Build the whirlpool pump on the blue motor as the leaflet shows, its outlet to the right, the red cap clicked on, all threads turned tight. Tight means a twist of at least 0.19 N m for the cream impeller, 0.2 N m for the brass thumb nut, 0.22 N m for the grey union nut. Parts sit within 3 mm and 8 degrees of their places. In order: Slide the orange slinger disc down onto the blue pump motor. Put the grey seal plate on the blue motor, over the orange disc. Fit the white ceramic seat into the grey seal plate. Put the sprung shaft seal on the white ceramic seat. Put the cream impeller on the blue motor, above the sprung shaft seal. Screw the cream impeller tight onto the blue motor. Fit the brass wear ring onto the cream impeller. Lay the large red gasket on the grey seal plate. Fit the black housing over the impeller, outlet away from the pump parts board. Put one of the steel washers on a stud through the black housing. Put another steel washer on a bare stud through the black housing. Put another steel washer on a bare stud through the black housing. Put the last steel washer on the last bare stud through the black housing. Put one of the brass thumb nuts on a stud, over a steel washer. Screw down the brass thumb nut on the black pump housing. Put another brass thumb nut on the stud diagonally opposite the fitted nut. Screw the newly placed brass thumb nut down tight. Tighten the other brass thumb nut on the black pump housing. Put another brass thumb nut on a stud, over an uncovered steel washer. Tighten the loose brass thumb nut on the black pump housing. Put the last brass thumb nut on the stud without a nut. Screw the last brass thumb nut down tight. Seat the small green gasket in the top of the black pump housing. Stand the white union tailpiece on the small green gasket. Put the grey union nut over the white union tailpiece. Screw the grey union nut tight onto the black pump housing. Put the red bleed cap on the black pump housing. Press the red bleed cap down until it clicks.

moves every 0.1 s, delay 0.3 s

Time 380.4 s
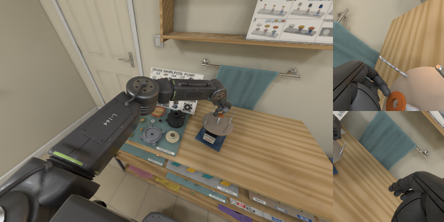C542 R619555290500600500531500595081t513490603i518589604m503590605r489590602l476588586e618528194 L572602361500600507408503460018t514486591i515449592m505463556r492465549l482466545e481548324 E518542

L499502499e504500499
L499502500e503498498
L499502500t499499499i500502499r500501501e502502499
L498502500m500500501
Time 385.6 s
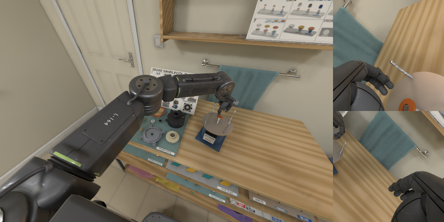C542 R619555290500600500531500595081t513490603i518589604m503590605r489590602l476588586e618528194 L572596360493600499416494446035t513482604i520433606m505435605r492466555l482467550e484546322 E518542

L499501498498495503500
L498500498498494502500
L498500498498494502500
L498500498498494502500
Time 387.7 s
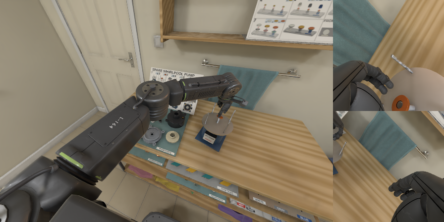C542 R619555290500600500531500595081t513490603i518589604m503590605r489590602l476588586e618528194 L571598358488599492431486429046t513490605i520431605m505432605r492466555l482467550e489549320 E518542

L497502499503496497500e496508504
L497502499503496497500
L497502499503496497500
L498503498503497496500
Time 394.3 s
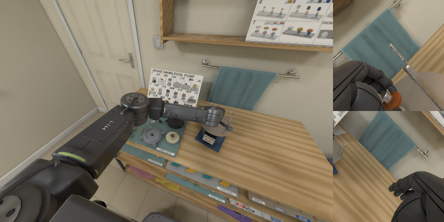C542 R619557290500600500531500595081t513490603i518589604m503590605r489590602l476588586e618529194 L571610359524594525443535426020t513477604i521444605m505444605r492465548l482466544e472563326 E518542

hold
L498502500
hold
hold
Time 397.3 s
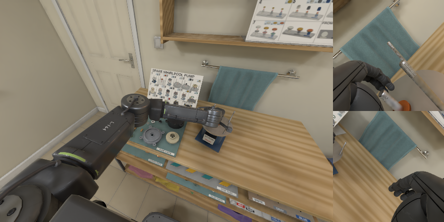C542 R619557290500600500531500595081t513490603i518589604m503590605r489590602l476588586e618529194 L571610359524594525443535426047t512494605i520436605m506435605r492466556l482467550e472564326 E518542

hold
hold
hold
hold
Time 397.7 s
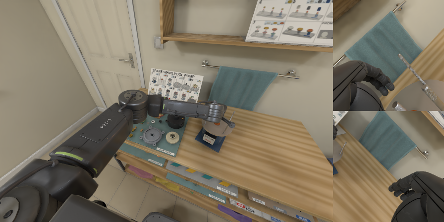C542 R619557290500600500531500595081t513490603i518589604m503590605r489590602l476588586e618529194 L571604359524594525443535426040t512488605i520436605m506435605r492466556l482467550e471560327 E518542

L498485500t500496500i500505500m500505500e502488501
L496470501501499500500
L489458506t500495500i500505500m500505500
L478455511501498501500t500495500i500504500m500504500
L462467518501497501500
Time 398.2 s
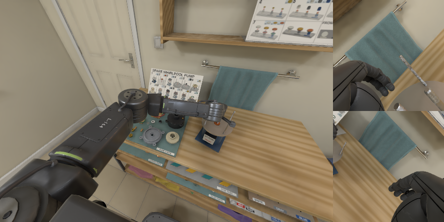C542 R619557290500600500531500595081t513490603i518589604m503590605r489590602l476588586e618528194 L571602359525594525443535426035t513485605i520438605m505437605r492466556l482467550e471559327 E518542

L448483524502495501500t501491498i500505499m500505499r500500499l500500499e458490507
L438499526502494501500t500498500i500501500m500501500r499500500l500501500e449498506
L433507525503494501500l500501500e446502504
L431512520503494501500l500500501e444506501
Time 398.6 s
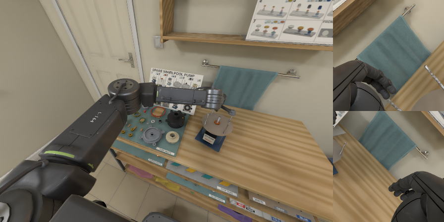C542 R619556290500600500531500595081t513490603i518589604m503590605r489590602l476588586e618528194 L564589362523593527444535425025t513480605i520443605m505442605r492466556l482467550e466551329 E518542

L430515516503494500500e440508497
L429518510502494500500r501500500e441509494
L429521505502494501500e442510490
L429523499502495501500e441511486
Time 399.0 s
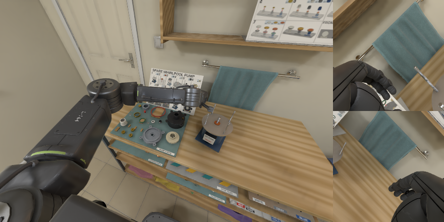C542 R619557290500600500531500595081t513490603i518589604m503590605r489590602l476588586e619529194 L544591370521593531449538423022t513478605i520444605m505443605r491466556l482468550e450552330 E518542

L430525494503495501500e444512483
L431528489503495501500
L433530484502495501500
L435531480502495500500
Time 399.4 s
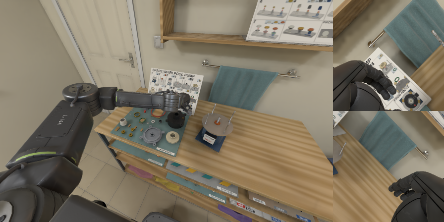C542 R619556290500600500531500595081t513490603i518589604m503590605r489590602l476588586e619529194 L523597372519592535453540421023t513478605i520444605m505443605r492466556l482467551e432554328 E518542

L437533475502495500500
L440534471502495500500
L442536468502495501500e458513466
L446537466502495500500e462510466
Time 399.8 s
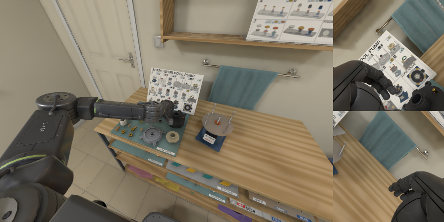C542 R619556290500600500531500595081t513490603i518589604m503590605r489590602l476588586e619528194 L503606368516591539457542420023t513478605i520444605m505443605r492466556l482467551e414558321 E518542

L449537465502495500500
L455536465502496500500
L462534468502497500500
L472532475
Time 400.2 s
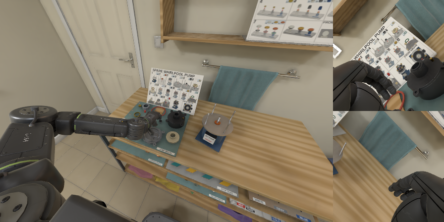C542 R619556290500600500531500595081t513490603i518589604m503590605r489590602l476588586e619529194 L485617359514590542462544419023t513478605i520444605m505443605r492466556l482467551e400564310 E518542

L482529483501498500500
L490521490
hold
hold
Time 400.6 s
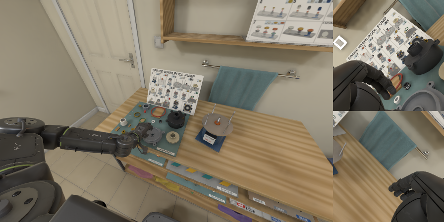C542 R619556290500600500531500595081t513490603i518589604m503590605r489590602l476588586e619529194 L474628350513589544465546418023t513478605i520444605m505443605r492466556l482467551e393567302 E518542

hold
hold
hold
hold
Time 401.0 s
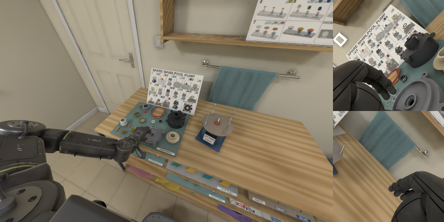C542 R619556290500600500531500595081t513490603i518589604m503590605r489590602l476588586e619529194 L472632348512589544465546418023t513478605i520444605m505443605r492466556l482467551e392569300 E518542

hold
L500500500
hold
hold
L500499500
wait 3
L499509497
L499519494
L499528493499501500500
L498531494
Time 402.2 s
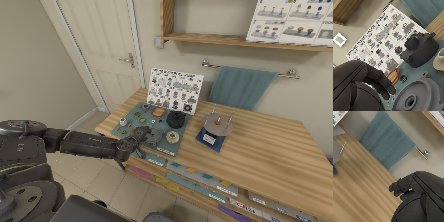C542 R619556290500600500531500595081t513490603i518589604m503590605r489590602l476588586e619529194 L473632349512589544465546418023t513478605i520444605m505443605r492466556l482467551e392569301 E518542

L499528496
L499522497
L499514498
hold
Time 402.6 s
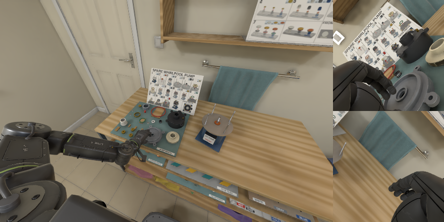C542 R619556290500600500531500595081t513490603i518589604m503590605r489590602l476588586e619529194 L473639347513589544465545418023t513478605i520444605m505443605r492466556l482467551e394572301 E518542

hold
hold
hold
Lt500497500i500503500m500503500
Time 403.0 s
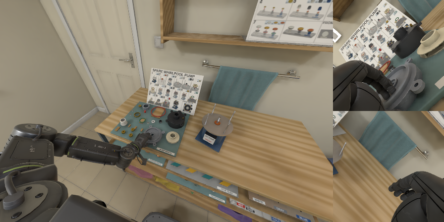C542 R619556290500600500531500595081t513490603i518589604m503590605r489590602l476588586e619529194 L472644347513589544465545418023t513478605i520444605m505443605r492466556l482467551e395575302 E518542

Lt500495500i500505500m500505500
Lt500495500m500505500
Lt500495500i501500500m500505500
Lt499500500i500499500m500506500
Lt500498499i500502499m500502499
Lt500492497i499507498m499505497r500500499l500500499
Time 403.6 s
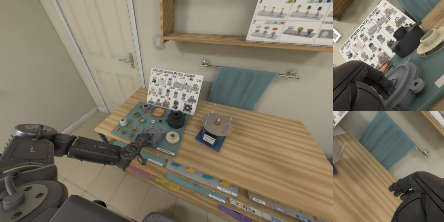C542 R619556290500600500531500595081t513490603i518589604m503590605r489590602l476588586e619529194 L472644347513589544465545418017t513475605i520446606m506446606r492466556l482467551e395575302 E518542

Lt501484495i499510497m499508496r500500497l500500498
Lt502481494i498510497m499510496l501500498
Lt502482494l501500498
Lr500500498l501500498
Li499510497m500510496r500500498l500500498
Lr499500498l500500498
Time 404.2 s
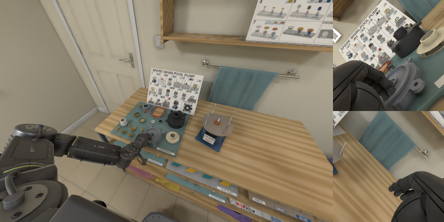C542 R619556290500600500531500595081t513490603i518589604m503590605r489590602l476588586e619529194 L472644347513589544465545418013t513473604i520447605m505447605r492466553l482467549e395575302 E518542

hold
Lr500500498l500500498
L500498500e502498503
L502486501501501501500e499491503
L506471503501502501500r500499498l500499498
L516454507501506503500
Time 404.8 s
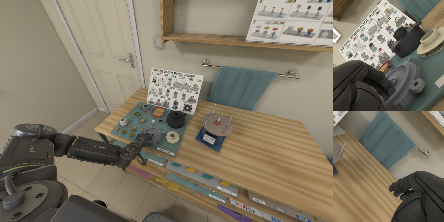C542 R619556290500600500531500595081t513490603i518589604m503590605r489590602l476588586e619529195 L472644347513589543465545418013t513472604i520447605m506447605r492466550l482467545e395575302 E518542

L527444510501510504500
L537438513502514505500
L543436515502516506500r499499499l500499499
L548437514502516506500e519476524
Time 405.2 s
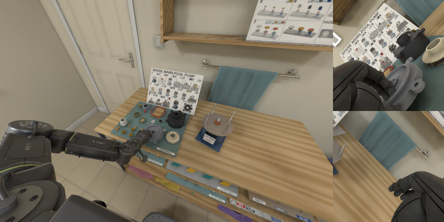C542 R619556290500600500531500595081t513490603i518589604m503590605r489590602l476588586e619529194 L475636348512589543461544419013t513472604i520447605m506447605r492466548l482466543e395571302 E518542

L551439513502516506500e524473528
L553441511502514505500e531471531
L555444510501513504500e538470532
L558447507501511503500
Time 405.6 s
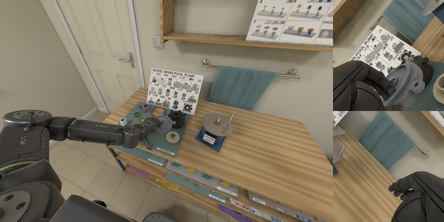C542 R619556290500600500531500595081t513490603i518589604m503590605r489590602l476588586e619528194 L488617353513590542446542427013t513472604i520447605m506447605r491465547l482465543e397565307 E518542

L561449505501509502500
L564452502
L566456499500503500500e560475527
L569460495499500498500e566477524
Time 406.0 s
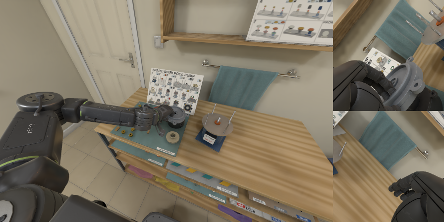C542 R619556290500600500531500595081t513490603i518589604m503590605r489590602l476588586e619529194 L505601356514590541435540435013t513472604i520447605m506447606r491465547l482465543e407555317 E518542

L570464493499497497500e571481520
L571469489498493495500e576484515
L572474485498491494500e579489510
L573479481498489493500e582491504
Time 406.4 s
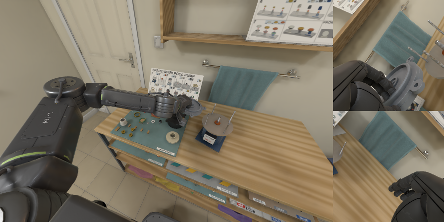C542 R619556290500600500531500595081t513490603i518589604m503590605r489590602l476588586e619529194 L526588356515590540433539437013t512472604i520448605m506447606r491465547l482465543e425548325 E518542

L571485478497488493500e584486496
L562498479498488493500e577488491
L550511481498489494500e564489488
L532522487e544500491
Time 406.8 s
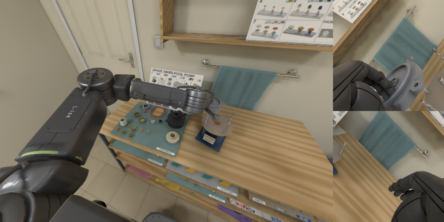C542 R619556290500600500531500595081t513490603i518589604m503590605r489590602l476588586e619529194 L548580352516591539441540430013t512472604i520448605m506447606r491465547l482465543e448543329 E518542

L517527493500496497500e526508495
L505522497e514510498
L500513499
hold
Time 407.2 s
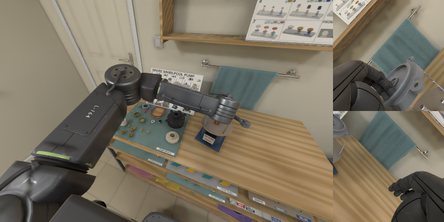C542 R619556290500600500531500595081t513490603i518589604m503590605r489590602l476588586e618529194 L563583347516591538451541423013t512472604i520448605m506447606r491465547l482465543e469540327 E518542

hold
L499499499501500499500
L499499499
hold
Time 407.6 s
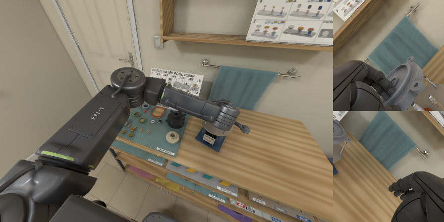C542 R619556290500600500531500595081t513490603i518589604m503590605r489590602l476588586e618529194 L564588347517591538452542423013t512472604i520448605m506447606r491465547l482465543e472542326 E518542

hold
L498499499
L498501499500498500500
L498503498t504483494r500499500
L498505498500497499500
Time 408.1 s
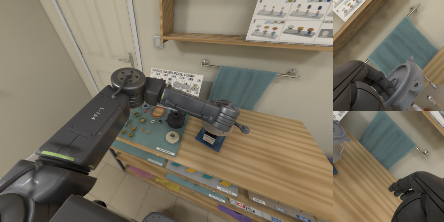C542 R619556290500600500531500595081t513490603i518589604m503590605r489590602l476588586e618529194 L564588347517591539452542423013t512472604i520448605m506447606r491465547l482465543e472542326 E518542

L498506498501497499500
L497507498501497499500
L497507499
L498506499500498500500
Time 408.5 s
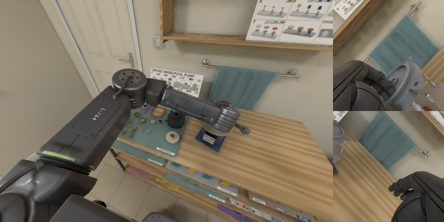C542 R619556290500600500531500595081t513490603i518589604m503590605r489590602l476588586e618529194 L564589346517591539454542422013t514472604i520448605m506447605r491464547l482465542e472543326 E518542

L498504499
L499503499
L499503499t501483494
L499503499
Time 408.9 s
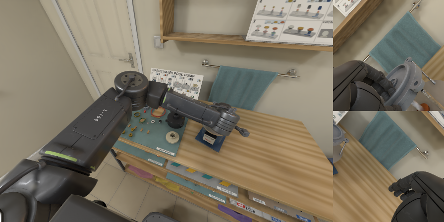C542 R619556290500600500531500595081t513490603i518589604m503590605r489590602l476588586e618529194 L564592346516590540456542421013t514473604i520447605m506448605r491464547l482465542e473545326 E518542

L498503499
L498503499
L498503499
L498503499
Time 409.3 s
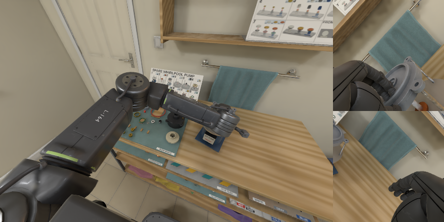C542 R619556290500600500531500595081t513490603i518589604m503590605r489590602l476588586e618529194 L564593346516590540456542421013t513473604i520448605m506448605r491464547l482465542e474545326 E518542

L499502499501500499500
L499502499
L499502499
L499502499
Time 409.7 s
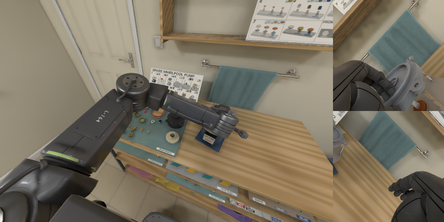C542 R619556290500600500531500595081t513490603i518589604m503590605r489590602l476588586e618529194 L564594346515591539456542421012t513473604i520448605m506447605r491464547l482465542e474546326 E518542

L498502499
L498502499
L498503499
L499504499
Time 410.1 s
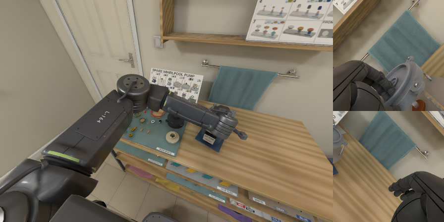C542 R619556290500600500531500595081t513490603i518589604m503590605r489590602l476588586e618529194 L564595346516590540456543421013t513473604i520448605m506447605r491464547l482465542e474547326 E518542

L499505499
L499506499
L498506499
L498507499
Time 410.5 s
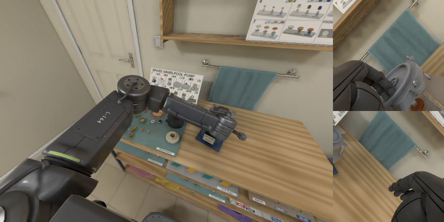C542 R619556290500600500531500595081t513490603i518589604m503590605r489590602l476588586e618529194 L564597346516590540456543421012t513473604i520448605m506447605r491464547l482465542e474548326 E518542

L498507499
L499507500
L499507499
L499507499
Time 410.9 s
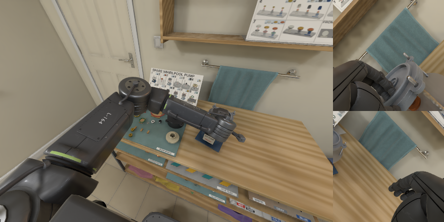C542 R619556290500600500531500595081t513490603i518589604m503590605r489590602l476588586e618529194 L564599346516590540456543421012t513473604i520448605m506447605r491464547l482465542e474549326 E518542

L498507499
L498506500
L498506500
L499506499
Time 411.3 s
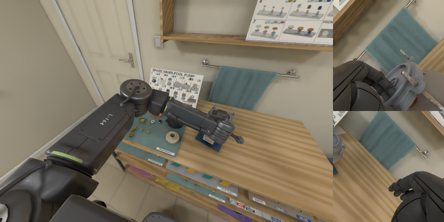C542 R619556290500600500531500595081t513490603i518589604m503590605r489590602l476588586e618529194 L564602346516590540456543421012t513473604i520448605m506447605r491464547l482465542e475551326 E518542

L499507499
L499507499
L499507499
L498507499
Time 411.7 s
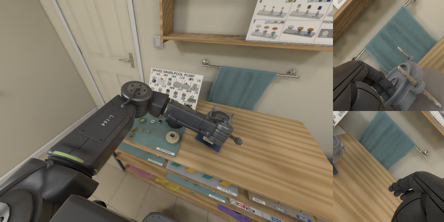C542 R619556290500600500531500595081t513490603i518589604m503590605r489590602l476588586e618529194 L564604346516590540456543421013t513473604i520448605m506447606r491464547l482465542e475553326 E518542

L498506499
L498507499
L499507499
L499507499
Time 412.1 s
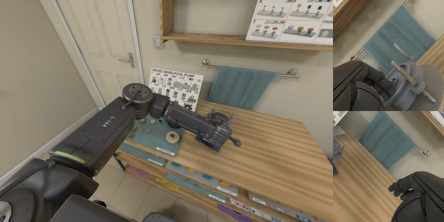C542 R619556290500600500531500595081t513490603i518589604m503590605r489590602l476588586e618529194 L564607346516590540456543421013t513473604i520448605m506447606r491464547l482465542e475554326 E518542

L499506499
L498505499
L498503499
L498502499
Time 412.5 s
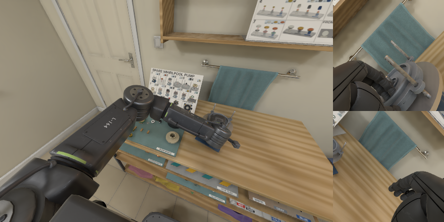C542 R619556290500600500531500595081t513490603i518589604m503590605r489590602l476588586e618529194 L564609346516590540456543421013t513473604i520448605m506447606r491464547l482465542e475556326 E518542

L499501500
hold
hold
hold
